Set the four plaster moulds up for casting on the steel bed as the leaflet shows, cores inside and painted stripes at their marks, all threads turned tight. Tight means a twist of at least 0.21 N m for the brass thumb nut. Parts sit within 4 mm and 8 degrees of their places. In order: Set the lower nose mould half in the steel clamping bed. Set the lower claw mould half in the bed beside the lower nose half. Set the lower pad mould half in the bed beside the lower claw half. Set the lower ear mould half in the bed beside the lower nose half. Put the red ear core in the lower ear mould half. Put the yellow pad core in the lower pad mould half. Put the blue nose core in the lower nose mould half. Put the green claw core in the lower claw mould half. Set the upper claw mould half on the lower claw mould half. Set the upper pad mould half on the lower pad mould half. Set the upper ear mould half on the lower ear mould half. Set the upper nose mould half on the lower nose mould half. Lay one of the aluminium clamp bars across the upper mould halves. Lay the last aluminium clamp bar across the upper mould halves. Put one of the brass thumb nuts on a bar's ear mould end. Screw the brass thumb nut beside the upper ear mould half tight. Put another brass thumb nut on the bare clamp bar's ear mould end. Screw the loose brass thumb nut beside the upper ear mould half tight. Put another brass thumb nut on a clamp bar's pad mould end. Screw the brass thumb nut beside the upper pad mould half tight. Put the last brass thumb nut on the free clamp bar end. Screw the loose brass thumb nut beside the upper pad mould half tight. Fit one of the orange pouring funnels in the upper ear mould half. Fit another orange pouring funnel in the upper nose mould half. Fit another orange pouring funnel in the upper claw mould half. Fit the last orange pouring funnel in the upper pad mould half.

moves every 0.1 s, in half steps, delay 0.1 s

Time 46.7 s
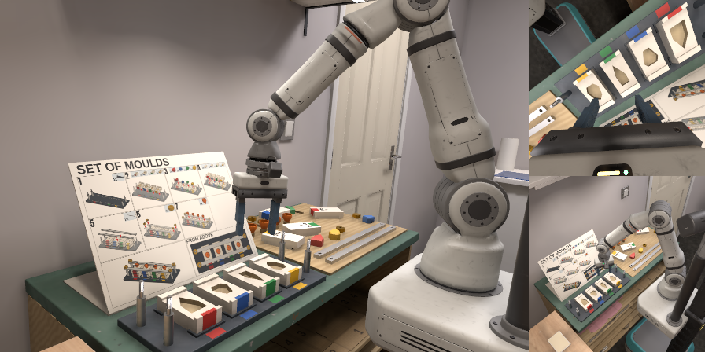C511 R503574459497600496406496466065e570453447

R578504619502540496500
R578508619504540496500
R578512619502542496500
R578516619502542496500
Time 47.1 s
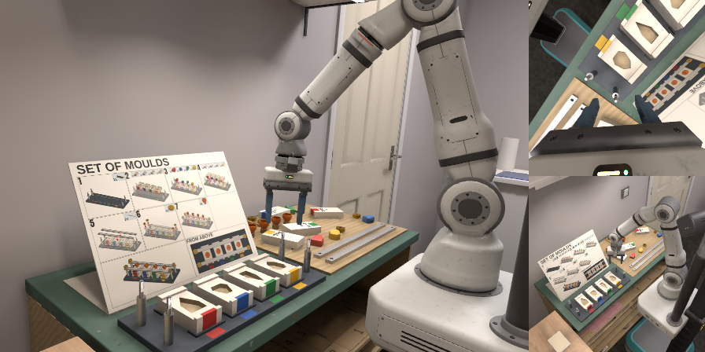C511 R520575484498600498400498495065e578451454

R578524617502540496500
R576532617504538496500
R573542611504536498500
R566554600502534498500
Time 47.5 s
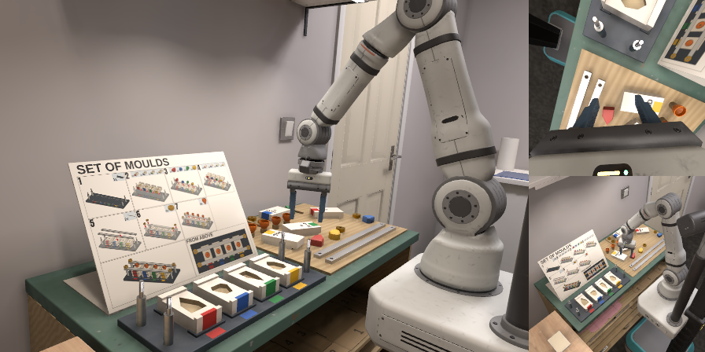C511 R536580507499600499403500523065e580452464

R552560579502526498500
R532560551502518498500
R516550525
R507530511
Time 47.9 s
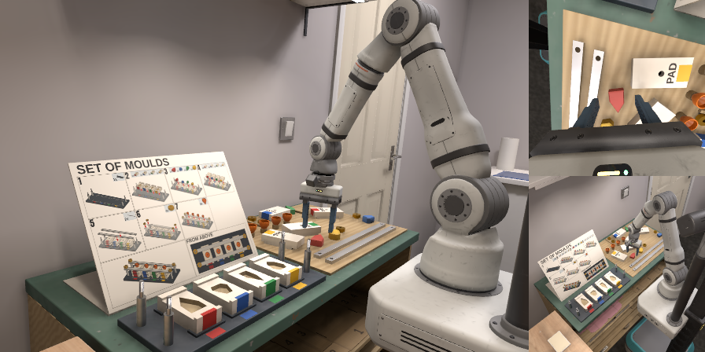C511 R545592521500600499408500539065e578457478

R502514504
hold
hold
hold
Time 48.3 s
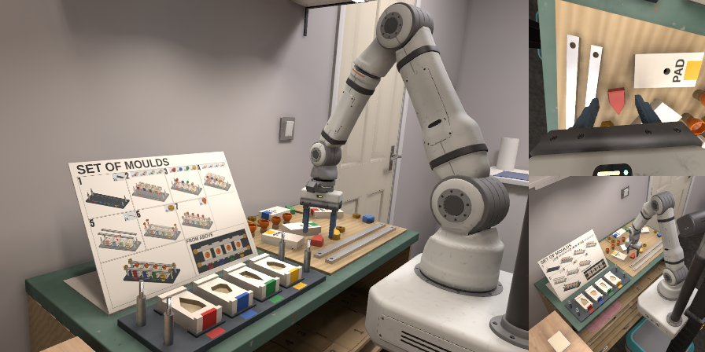C511 R546595522500600500408500539065e576459481

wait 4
R500510498500502500478
R500520498
R500526498500500500500
R502524500
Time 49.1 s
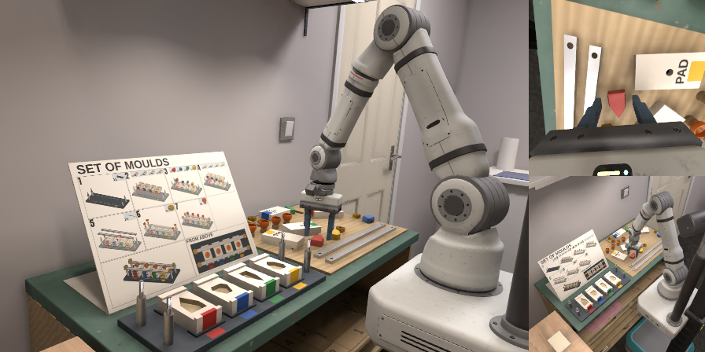C511 R546597522500600500408500540050e575460482

R502514500
hold
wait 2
R500500500
R500500500500500500486
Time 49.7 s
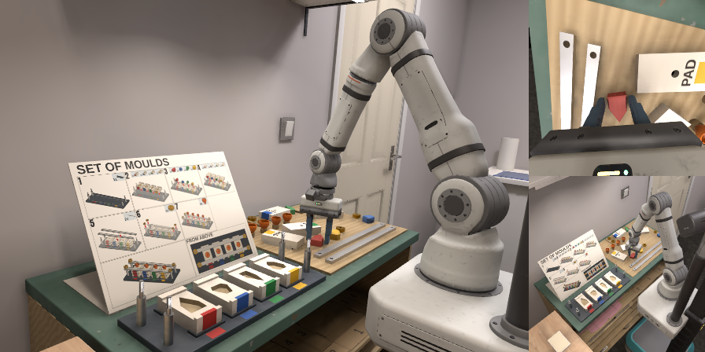C511 R546600522500600500408500540043e573461484

hold
hold
hold
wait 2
R498488498
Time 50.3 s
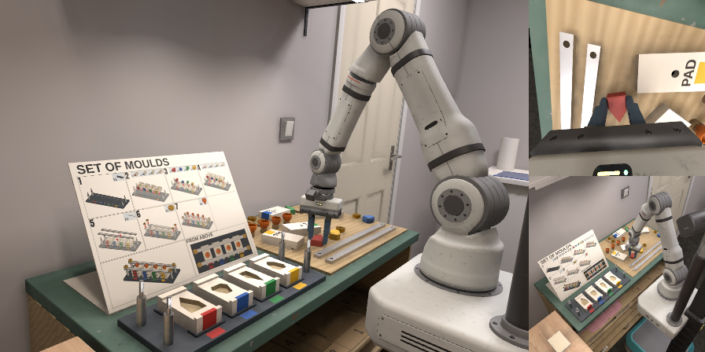C511 R546600522500600500408500540032e573461484

R496466496500498500500
R489440483500494500500
R477418462500488500500
R459414436500480500500
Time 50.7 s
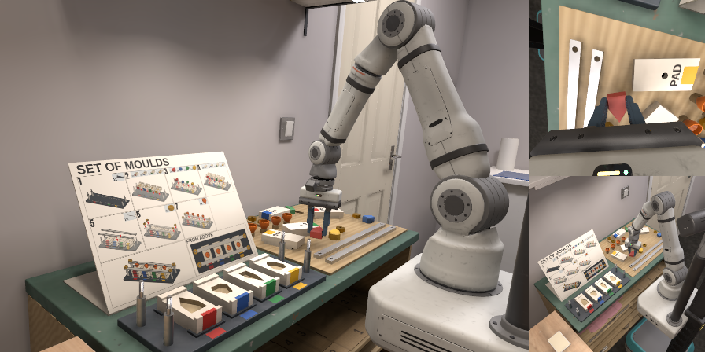C511 R544591520500600500407500537032e576458479

R445426415500472500500
R438444402498468500500
R433458396498466500500
R431470392498464500500
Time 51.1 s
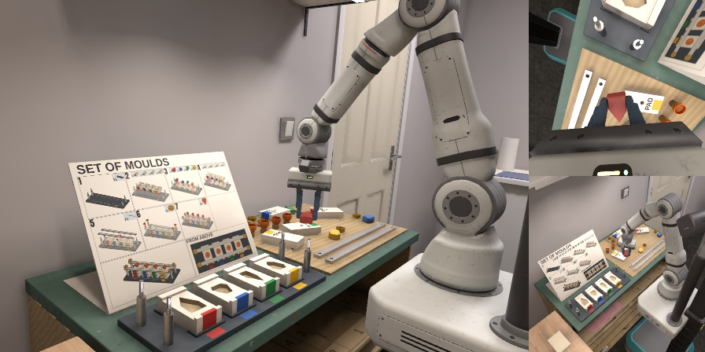C511 R533577502500600500402500518032e581451463

R429480388498464500500
R429488388498464500500
R429492388498464502500
R429498388498464502500
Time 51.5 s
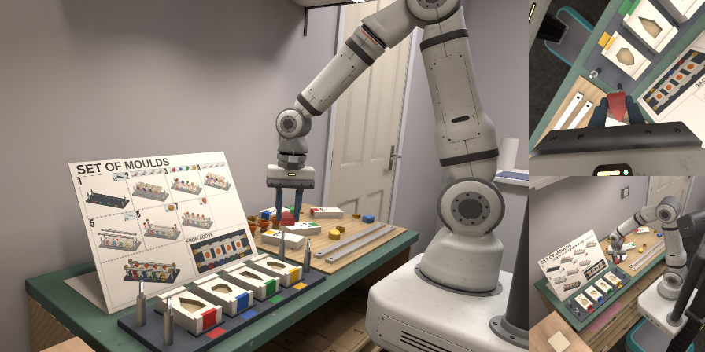C511 R518573479501600501400501492032e580450453

R429502388498464500500
R427508387498464500500
R427512387498464500500
R429516388498462502500
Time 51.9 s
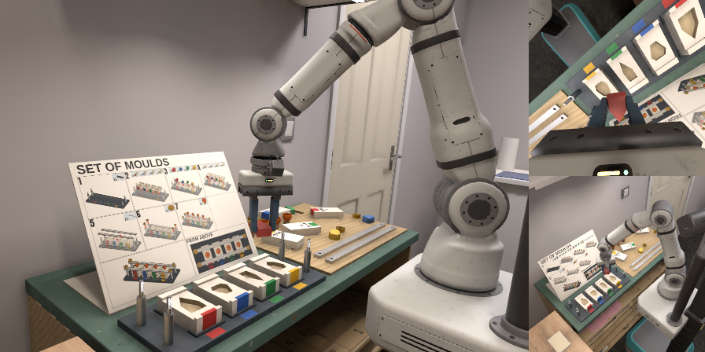C511 R503573456501600500406501466032e572452447

R429520388498462502500
R429526388498464500500
R429534390500466500500
R435540396500466502500
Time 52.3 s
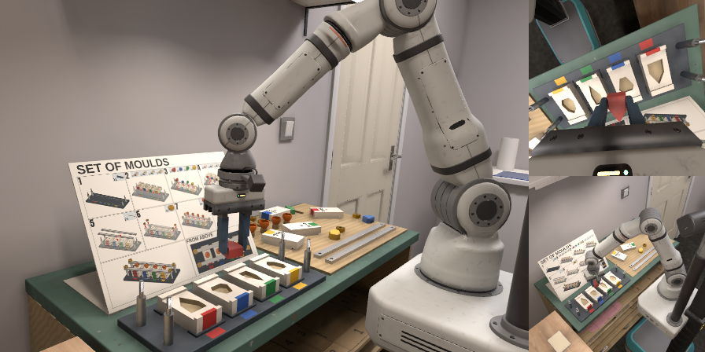C511 R488577433501600500418501443032e560457439

R442546407498470502500
R454548428498476500500
R466548451498484500500
R480538472500492502500
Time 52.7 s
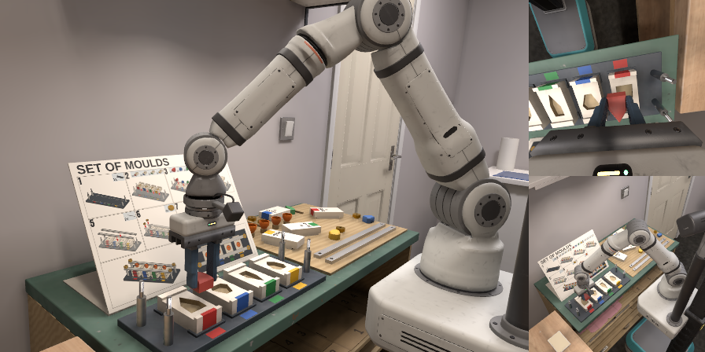C511 R477586416501600500431501428032e547466430

R493522489500496502500
R498510498
hold
hold
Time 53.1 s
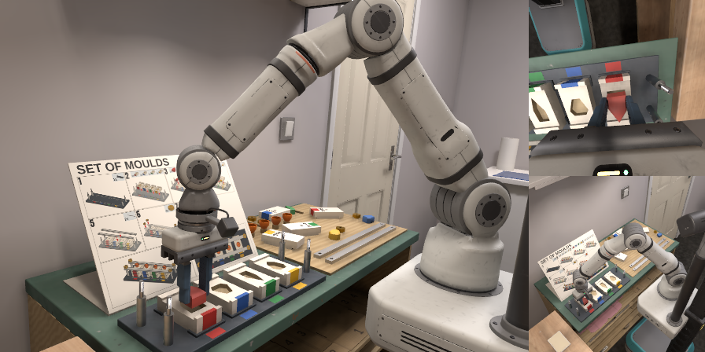C511 R476590413500600500433500426032e543469427

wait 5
R502500500500502500500
R500502502500504500500
R500504502
R500504502500502500500
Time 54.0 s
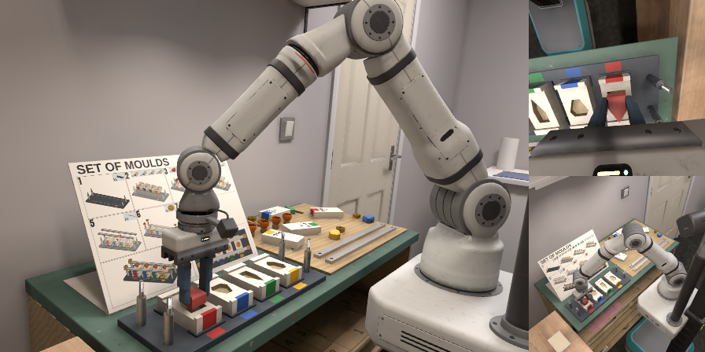C511 R476591413500600500432500427032e542470427

R502506500
R500508500
R500510500
R500508500
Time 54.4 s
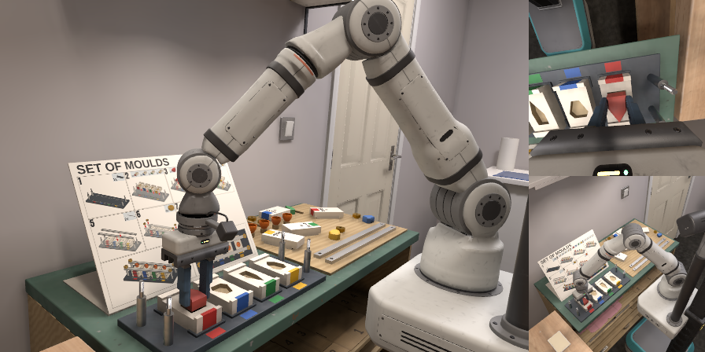C511 R476592414500600500431500427032e542470427

R500508500
R500508500
R500508500
hold
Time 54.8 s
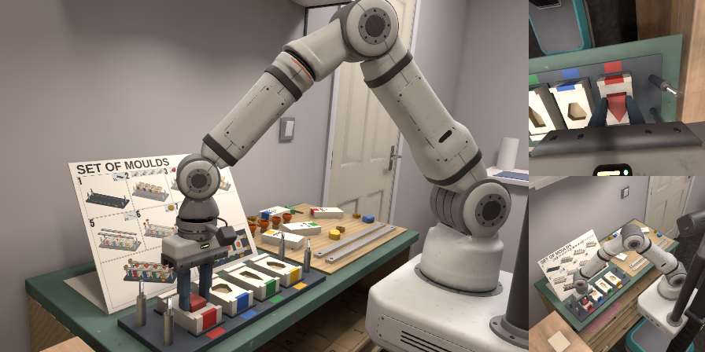C511 R476594414500600500431500427032e541471427

hold
R500502500500500500511
hold
hold
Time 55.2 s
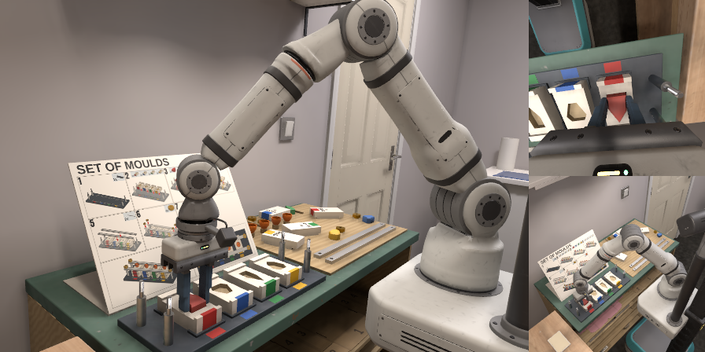C511 R475594414500600500431500427034e540471427

hold
R502490502
R502468502
R513444517500506500500
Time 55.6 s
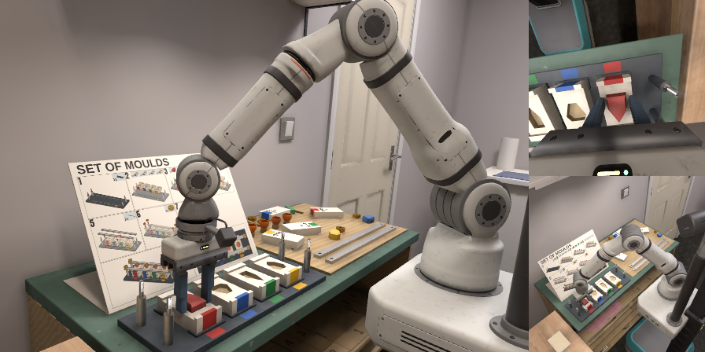C511 R476594414500600500431500427043e541471427

R532428547500514500500
R552432579500524500500
R564448598500530500500
R571466606500534500500
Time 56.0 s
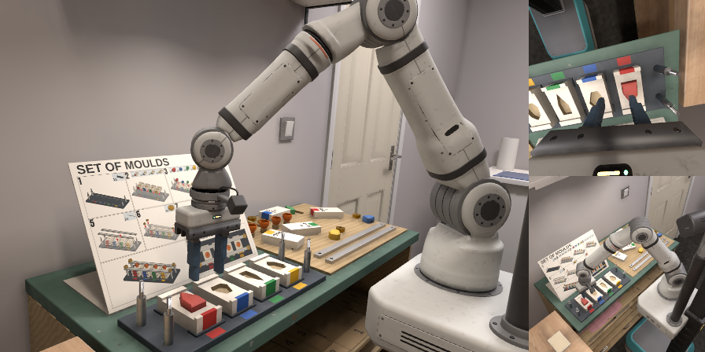C511 R482581423500600500425500434043e551462433

R575476609500534498500
R577484613500534498500
R577490613500536498500
R577496613502536500500
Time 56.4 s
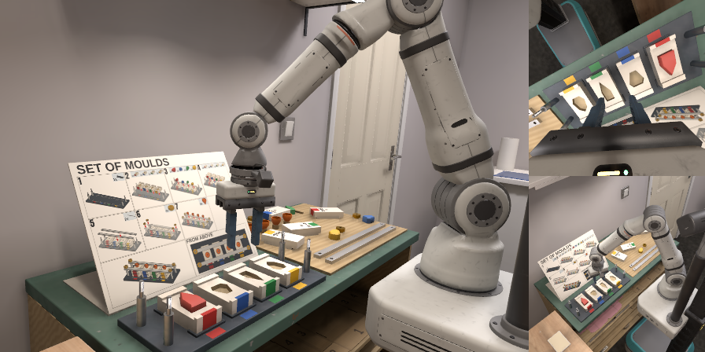C511 R497575445500600499411500454043e565454443

R577498615502536500500
R577502615502534498500
R577506615502534498500
R575508615502536498500
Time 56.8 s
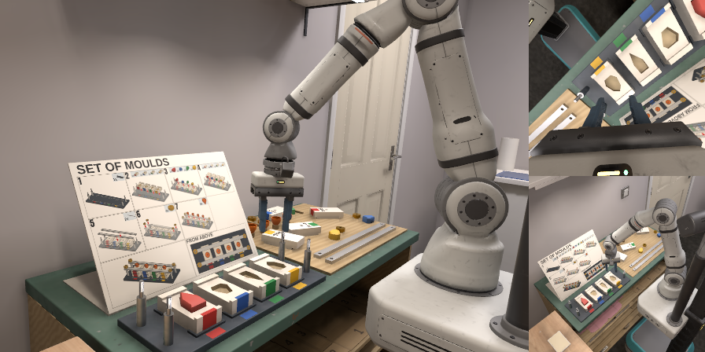C511 R513575468500600499402499479043e576451450

R577510615500536500500
R577514615500536498500
R577516613502534498500
R575518613502534498500
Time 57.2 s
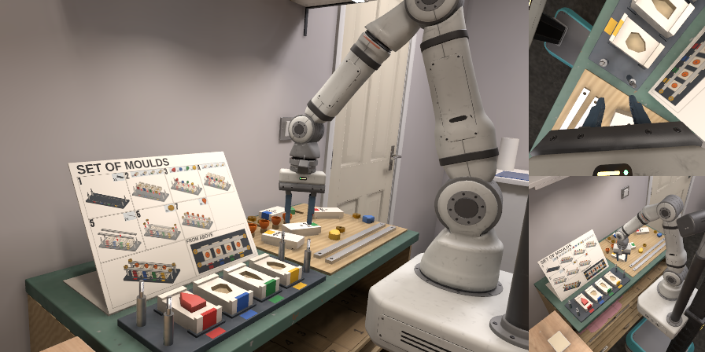C511 R529577492500600499400500504043e582450457

R577522613502534498500
R577526615502536498500
R575532613502534498500
R571536608502532500500
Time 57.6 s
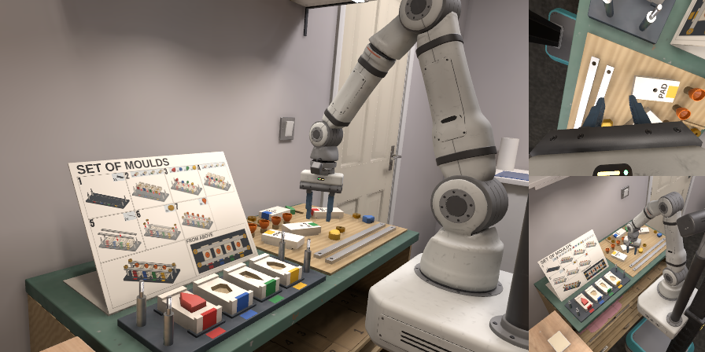C511 R545581514500600499404500529043e583452468

R566542600502530500500
R553546581502524498500
R537546555502518498500
R519536532
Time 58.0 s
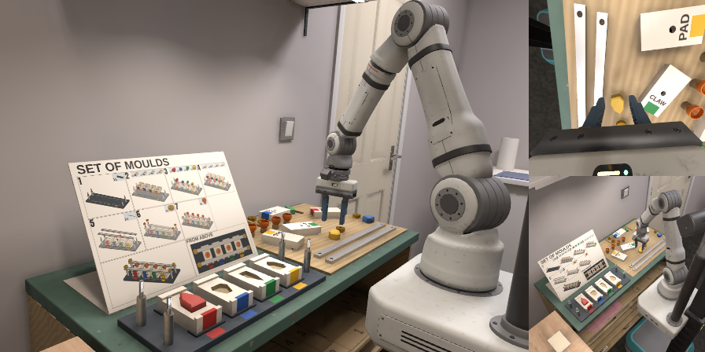C511 R559589534500600499413500549043e584458483

R509522515500504500500
R502510504
hold
hold
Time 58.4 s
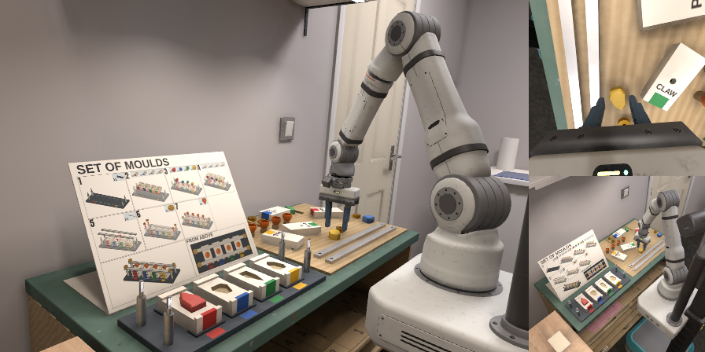C511 R561594538500600499415500553043e584461489

hold
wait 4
R500512500
R500522500
R500526500
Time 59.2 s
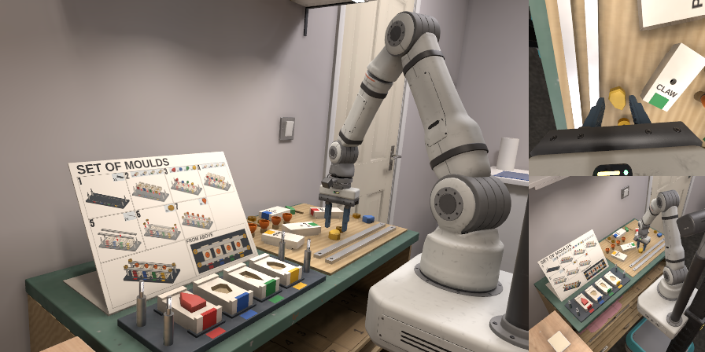C511 R561595538500600500415500553043e583461490

R500522500
R502514500
hold
R500500500
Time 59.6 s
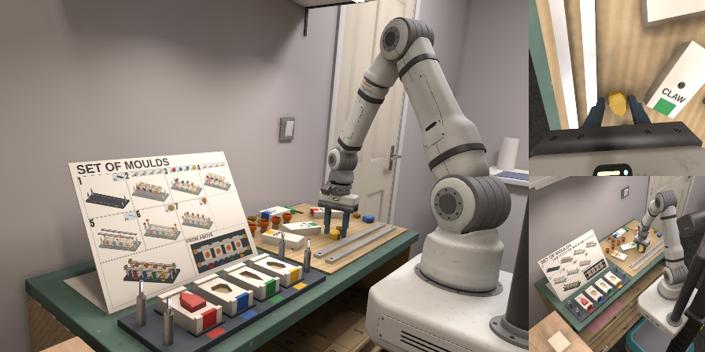C511 R561600538500600499415500553043e582463493

hold
R500500500500500500486
hold
hold
hold
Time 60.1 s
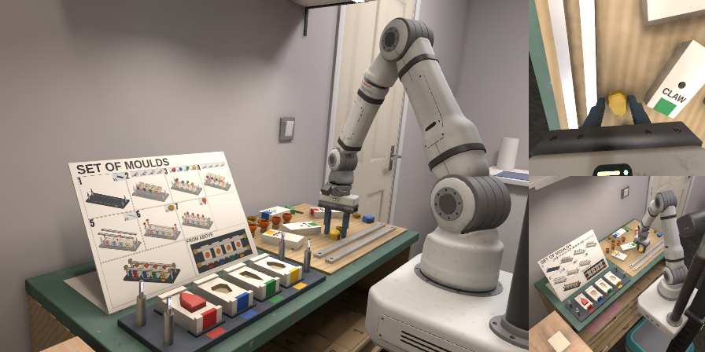C511 R561600539500600500415500553040e582464493

hold
hold
R500496498
R497476494500498500500
R489454485500492500500
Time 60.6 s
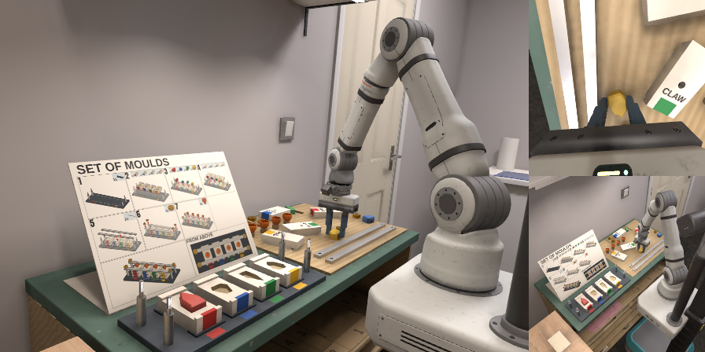C511 R561599538500600499415500553033e582463493

R473432458500480500500
R458422430500470500500
R446424409500460500500
R440432399500456500500
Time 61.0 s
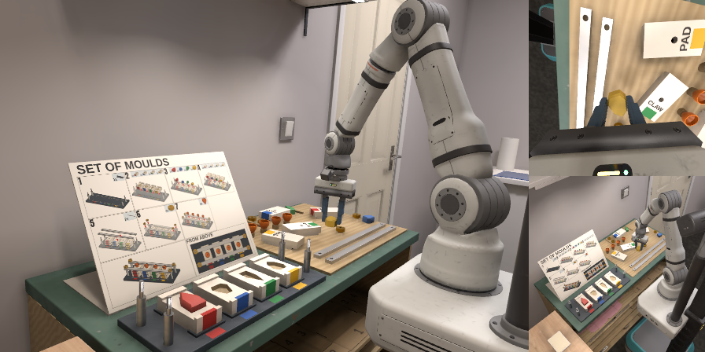C511 R555585528500600500408500538033e584456480

R435442394498452500500
R431450390498450500500
R431460388498450500500
R431468386498450502500
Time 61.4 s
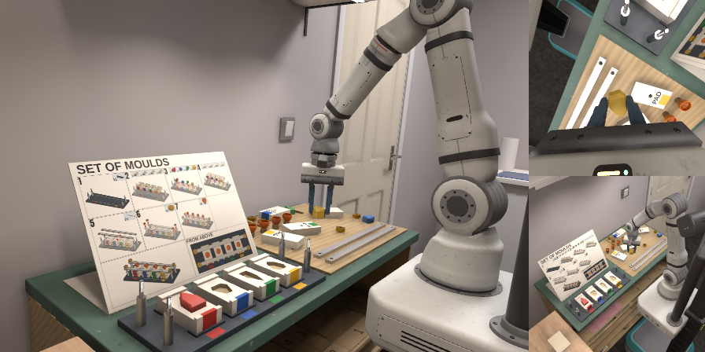C511 R541574506501600501400501504033e587450462

R430480384498448502500
R428492381498446500500
R428510383498448500500
R431530388498450502500
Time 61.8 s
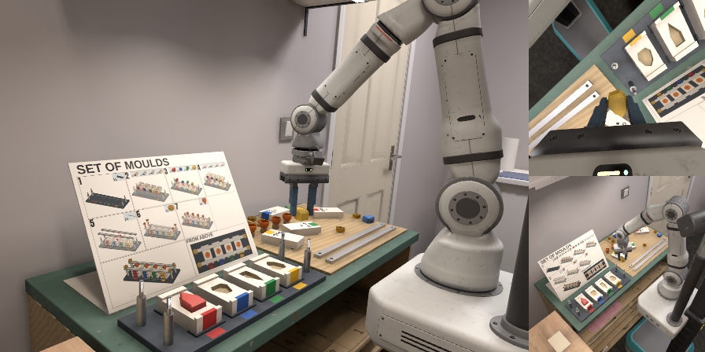C511 R527570482501600501406501467033e587448452

R444558405498458502500
R456580428498468500500
R473580458498480500500
R488566481
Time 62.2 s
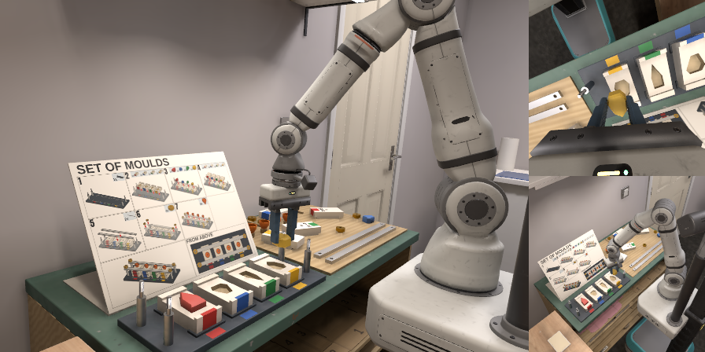C511 R516583464501600500418501443033e574451450

R497542494
R498522498
hold
R502502500
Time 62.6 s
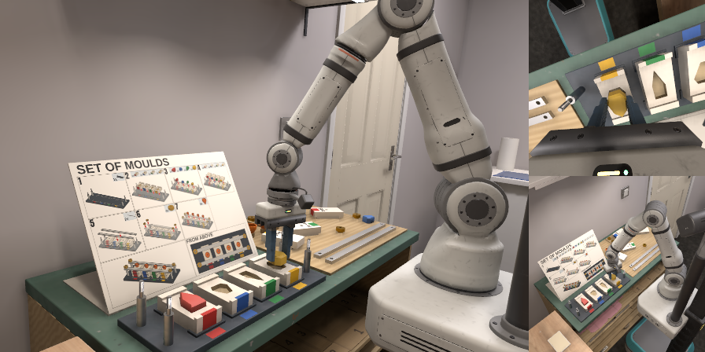C511 R515590463500600500419500441033e565455451

hold
hold
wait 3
R498500500
R498502502
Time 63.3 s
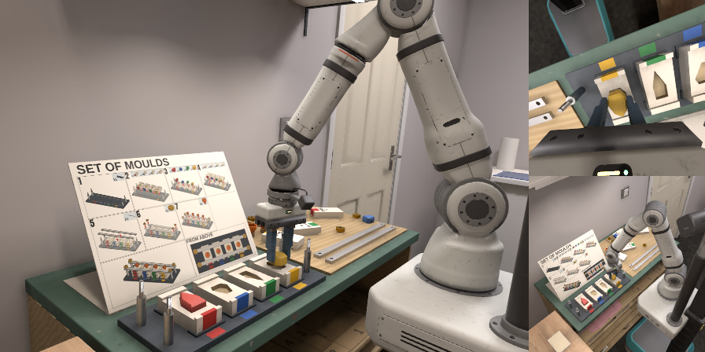C511 R515591463500600500419500441033e565455451

R498506502
R500508500
R500508500
R500508500
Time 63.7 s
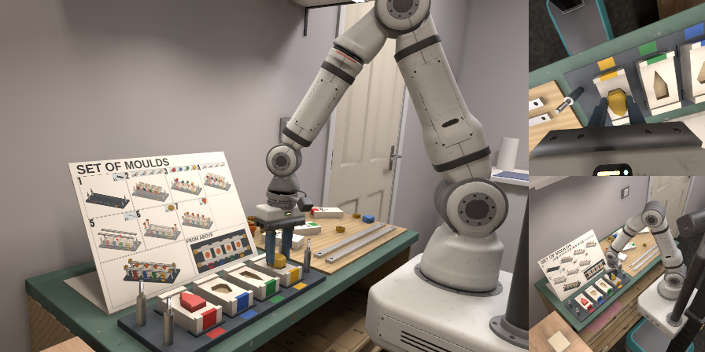C511 R514592463500600500419500441033e564456451

R500508500
R500508500
R502508500
R502508500
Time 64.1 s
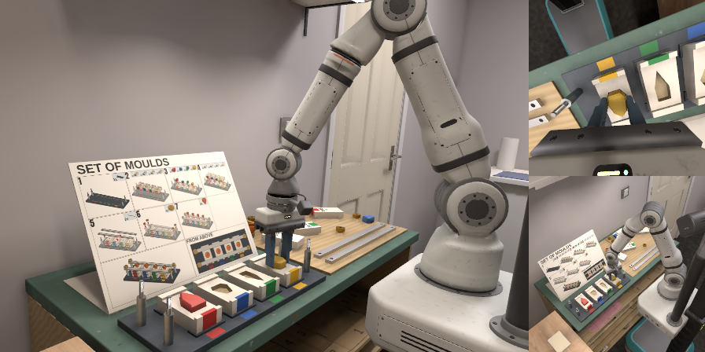C511 R514594463500600500419500441033e562456452

R500506500
hold
hold
R498502500500500500510
hold
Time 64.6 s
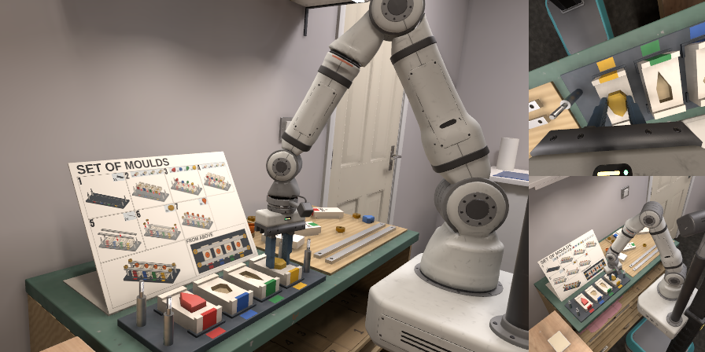C511 R515594463500600500419500441033e561457452

hold
hold
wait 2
R500490500
R502466502
